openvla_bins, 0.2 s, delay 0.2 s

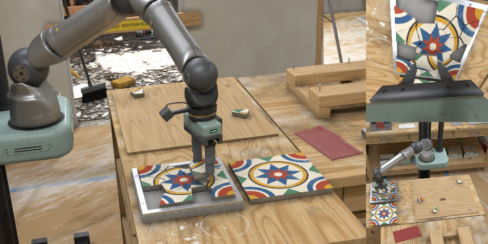R 49 99 1455, 4 92 39, -42 -34 84, 54. Base. Camera 723, -5 -92 -38

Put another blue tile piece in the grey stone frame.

129 136 116 128 134 131 101 128 128 128
